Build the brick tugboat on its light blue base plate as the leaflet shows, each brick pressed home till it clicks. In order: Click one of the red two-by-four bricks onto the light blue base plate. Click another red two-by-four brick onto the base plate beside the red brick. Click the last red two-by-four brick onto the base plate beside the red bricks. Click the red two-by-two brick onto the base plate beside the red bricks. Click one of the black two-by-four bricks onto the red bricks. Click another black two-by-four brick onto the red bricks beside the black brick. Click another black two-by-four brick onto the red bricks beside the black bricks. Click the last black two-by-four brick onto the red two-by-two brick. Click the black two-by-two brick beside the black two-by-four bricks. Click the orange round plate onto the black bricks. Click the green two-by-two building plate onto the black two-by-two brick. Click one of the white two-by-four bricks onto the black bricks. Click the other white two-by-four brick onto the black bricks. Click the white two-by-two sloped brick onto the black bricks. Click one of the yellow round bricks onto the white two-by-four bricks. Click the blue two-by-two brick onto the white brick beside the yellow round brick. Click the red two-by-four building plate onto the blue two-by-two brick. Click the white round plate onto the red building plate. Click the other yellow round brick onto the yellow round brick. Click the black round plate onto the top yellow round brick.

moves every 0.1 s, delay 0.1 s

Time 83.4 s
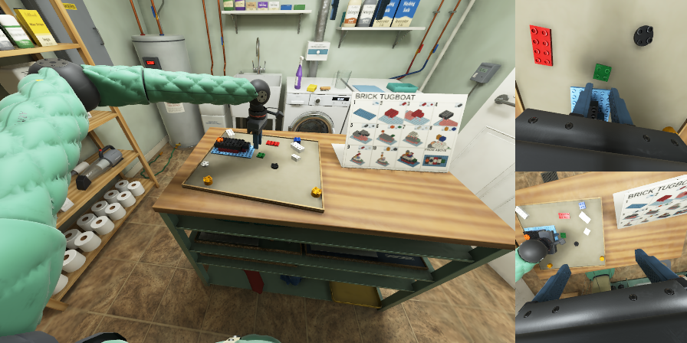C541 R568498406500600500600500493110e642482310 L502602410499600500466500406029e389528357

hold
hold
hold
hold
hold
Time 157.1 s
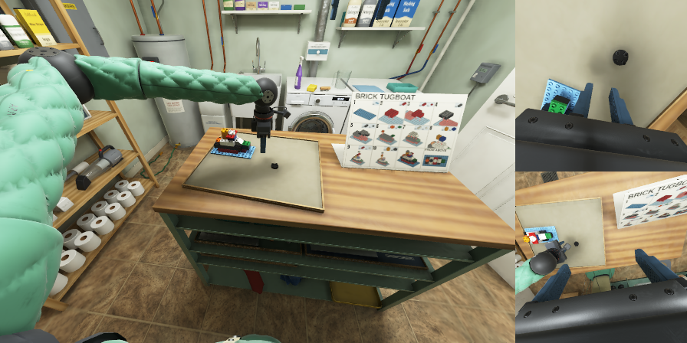C541 R568498406500600500600500493110e642482310 L509598396500600500501500400029e389522355

L528515482500496500500
L519510487500497499500
L509504493
hold
L499499499500500500500
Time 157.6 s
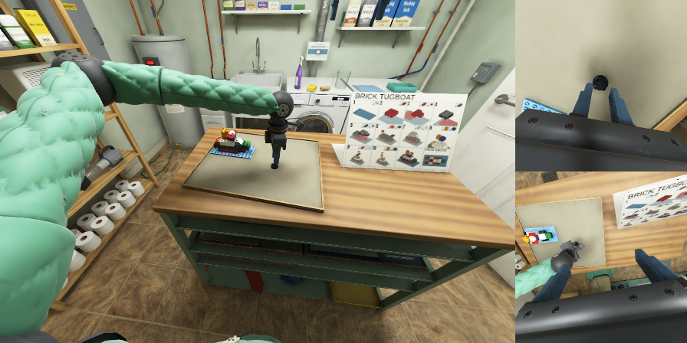C541 R568498406500600500600500493110e641482310 L520605390500600500506500400029e399525360

hold
L499499499
hold
L498498499
L497498499
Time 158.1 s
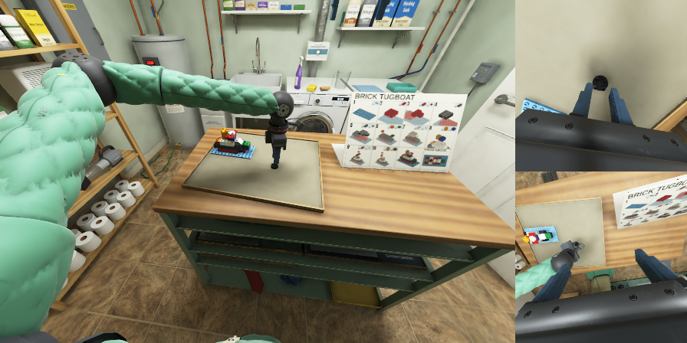C541 R568498406500600500600500493110e642482310 L520605390500600500506500400029e399525360

hold
hold
L499499499
hold
L499504499
L499512500
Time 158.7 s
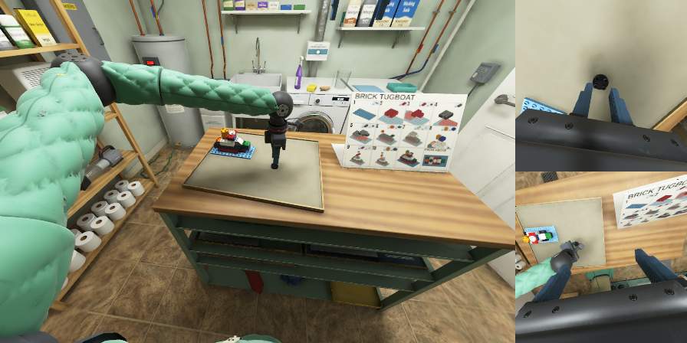C541 R568498406500600500600500493110e642482310 L519605390500600500506500400029e399525360

L499517500500499500500e505511504
L499515500
L499509499
hold
L499500499
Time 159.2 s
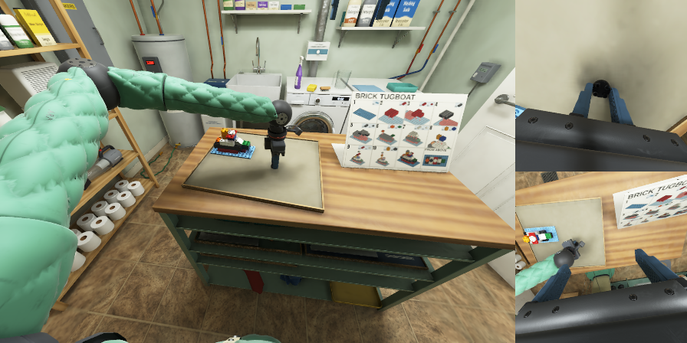C541 R568498406500600500600500493110e642482310 L519612390500600500507500400029e400528361

hold
L499499499500500500471
hold
hold
hold
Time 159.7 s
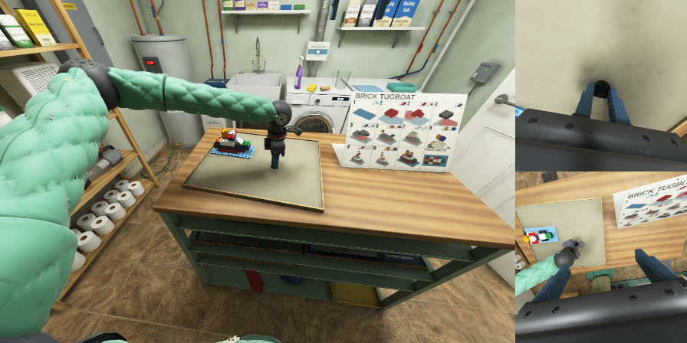C541 R568498406500600500600500493110e642482310 L519612390500600500507500400024e400528361

L499492499
L498481500
L491472504500502500500
L479468511500504500500e485491493
L468468517500506500500e478492490
L460471522500506500500e473496488
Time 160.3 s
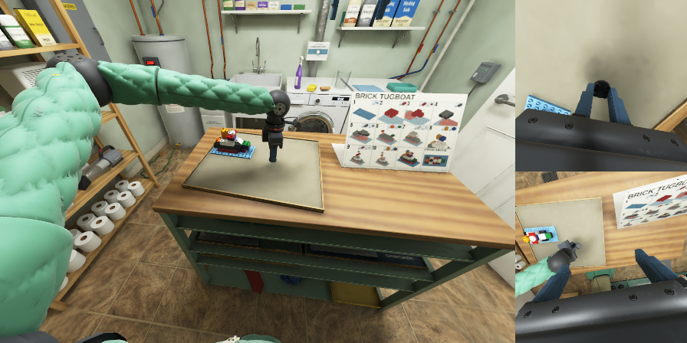C541 R568498406500600500600500493110e641482310 L515603392500600500505500400025e396524359

L457475524500506500500e473500488
L456476525500506500500e474500488
L457477524500507500500e477500489
L458477523500506500500e478501489
L458477524501506500500e481502490
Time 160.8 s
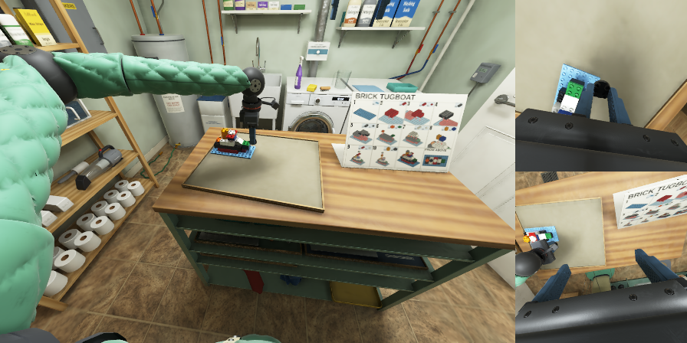C541 R568498406500600500600500493110e642482310 L495590404500600500493500400025e381521351

L457478524501506500500e482502490
L457483524500506500500e485504492
L459491523500506501500e487507494
L464499521500505501500e490509496
L472502516500504500500
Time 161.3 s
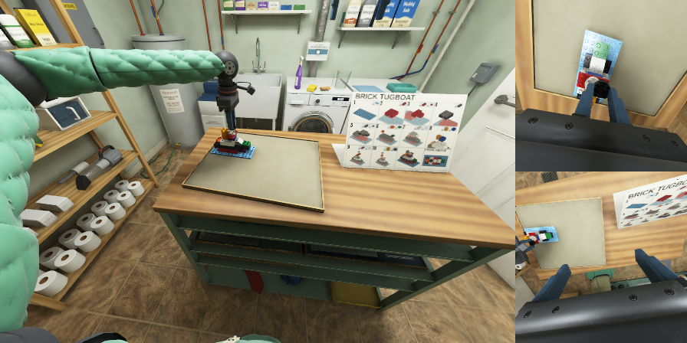C541 R568498406500600500600500493110e642482310 L473581417500600500482500402025e369521344

L484502508
L494500503
L499499499501500501500
hold
hold
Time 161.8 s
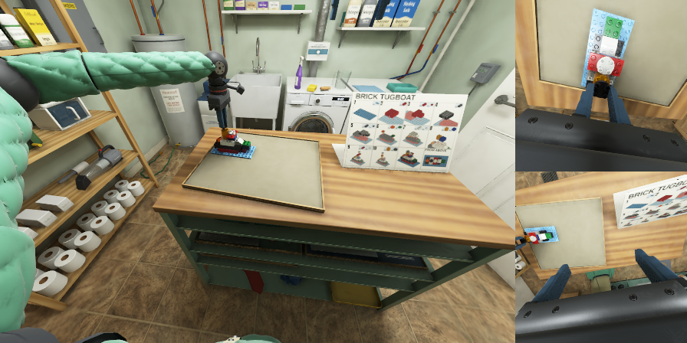C541 R568498406500600500600500493110e642482310 L465583422500600500479500402025e366523342

L500502499
L501505499
L501506499
L501505499
L500506499
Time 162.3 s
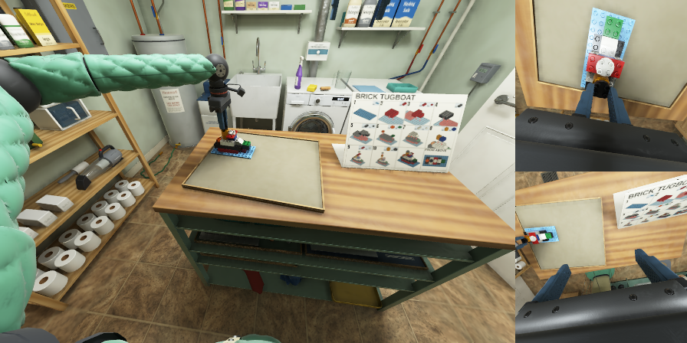C541 R568498406500600500600500493110e642482310 L465585422500600500479500402025e366524342

L500507499
L500508499
L500509499
L500507499
hold
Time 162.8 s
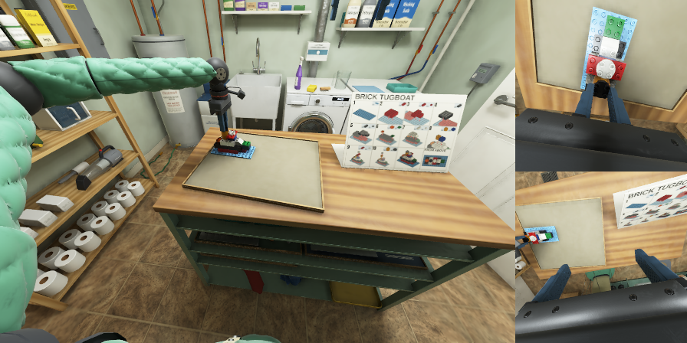C541 R568498406500600500600500493110e642482311 L465587422500600501479501402025e366525343

hold
L500503499
L500499499
L500498499
L500498498500501500510e506499504
L500498498500501500504
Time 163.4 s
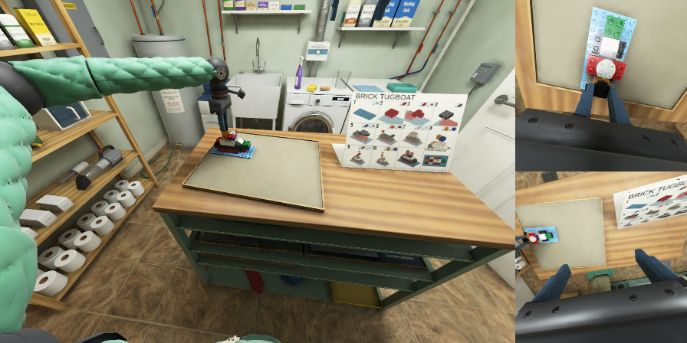C541 R568498406500600500600500493110e642482310 L465586422500600500478500402025e366525343

hold
hold
hold
hold
L500496499500500500513
L500487499
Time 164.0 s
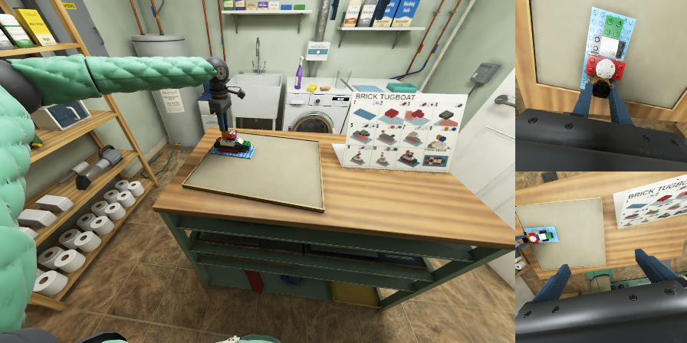C541 R568498406500600500600500493110e642482310 L465586422500600500478500403029e366524342

L500475498
L499462492
L498455485e501485496
L497454478e497482492
L497458474e495485491
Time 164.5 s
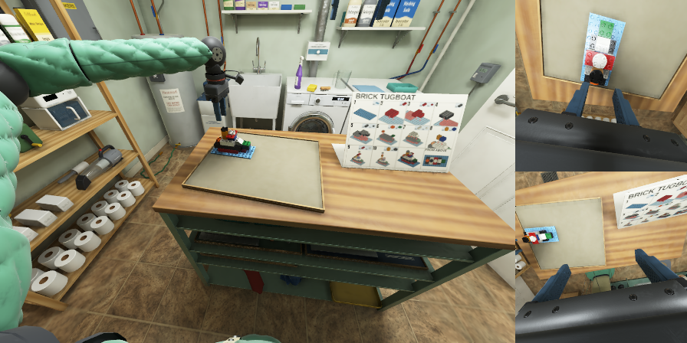C541 R568498406500600500600500493110e642482310 L465570418500600500478500403042e365519340

L498469476e496492494
L499479482e499495497
L499490490
hold
hold
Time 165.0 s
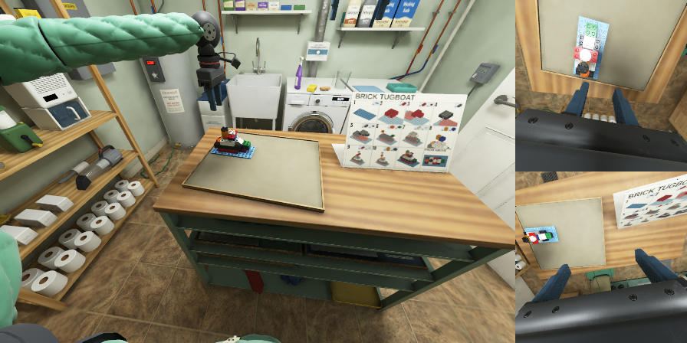C541 R568498406500600500600500493110e642482310 L464559409500600500478500403042e361513335

hold
hold
hold
L501498498
L502498498
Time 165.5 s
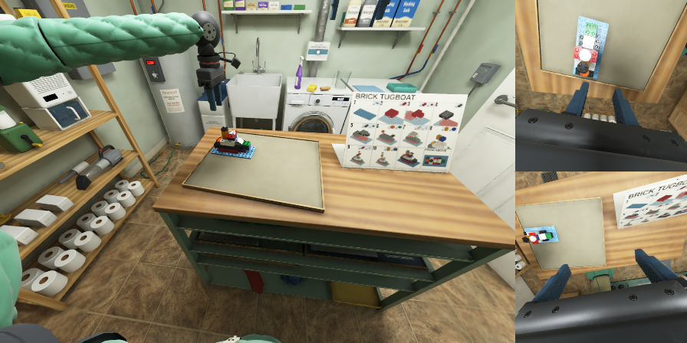C541 R568498406500600500600500493110e642482310 L464559409500600500478500403042e361513335

hold
hold
hold
hold
hold
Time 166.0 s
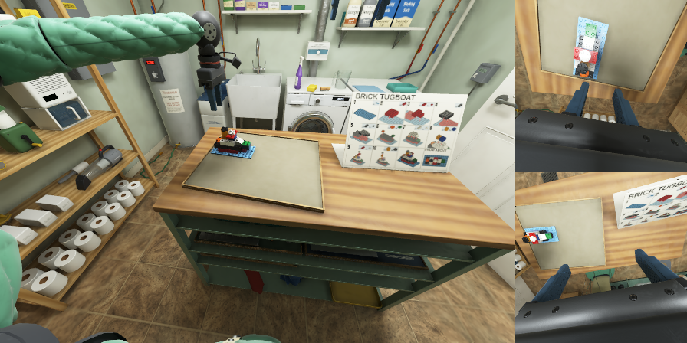C541 R568498406500600500600500493110e642482310 L464559409500600500478500403042e361513335

hold
hold
hold
hold
hold
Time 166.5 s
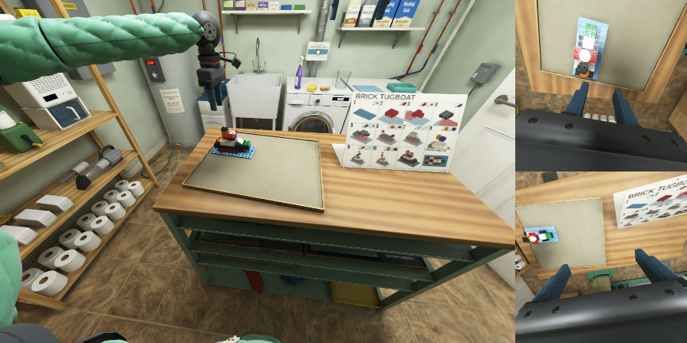C541 R568498406500600500600500493110e642482310 L464559409500600500478500403042e361513335

done
